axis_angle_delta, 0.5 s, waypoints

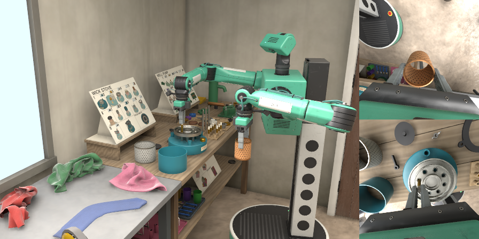R 566 122 952, 0 1 -100, -29 -96 -1, 9. L 238 504 993, -1 0 -100, 26 97 0, 68. Base. Camera 256 2037 1570, 16 -94 -30, -99 -17 0

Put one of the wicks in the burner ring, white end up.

right position: 0.0 0.0 -3.0; rotation: -0.47 0.46 -0.75 0.6; gripper: 0.0
left position: 0.0 0.0 0.0; rotation: -0.56 -0.83 -0.05 0.6; gripper: 5.8
base: 0.0 0.0 0.1
